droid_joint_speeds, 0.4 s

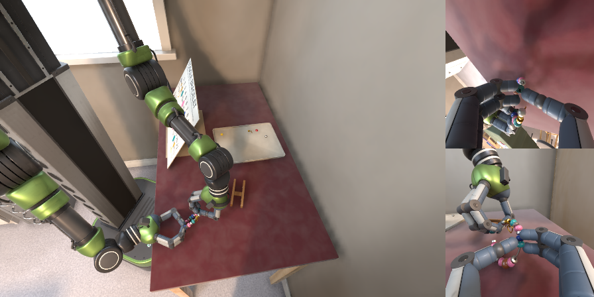R joints 16 -5 47 96 -82 -50, 448 -122 51, 91 41 -2, 41 -91 4, 4, tips 0 -11 129, 12 9 131, -12 11 130. L joints -27 17 62 11 -60 -158, 461 -57 42, -46 -23 -86, 88 -18 -43, 2, tips 0 11 129, 12 -11 131, -12 -6 129. Torso joints 755. Base. Camera 625 -303 732, -20 61 -77, 94 35 2

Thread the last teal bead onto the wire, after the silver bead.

[0.00, 0.00, 0.00, 0.00, 0.00, 0.00, 1.00, 0.000, 0.000, 0.000, 0.000, 0.000, 0.000, 0.000, 0.000, 0.000, 0.00, 0.00, 0.00, 0.00, 0.00, 0.00, 1.00, 0.000, 0.000, 0.000, 0.000, 0.000, 0.000, 0.000, 0.000, 0.000, 0.000, 0.000, 0.000, 0.000]
